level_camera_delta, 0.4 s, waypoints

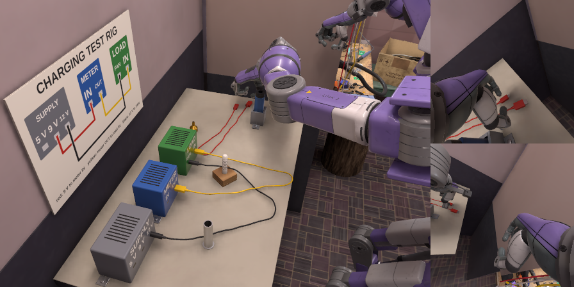R 387 539 1165, 0 100 0, -69 0 72, 9, tips 18 30 106, 18 64 108, 6 43 74, -10 40 66. L 110 686 1086, 0 100 0, 94 0 -34, 16, tips 17 -25 106, 17 -68 107, 6 -43 74, -10 -40 66. Base. Camera 732, 0 64 77, 100 0 0

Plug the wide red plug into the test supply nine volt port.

R500500500500500500500t500500500i500500500m500500500r500500499 L512545521500515500501t500500500i499500500m499500500r500500500
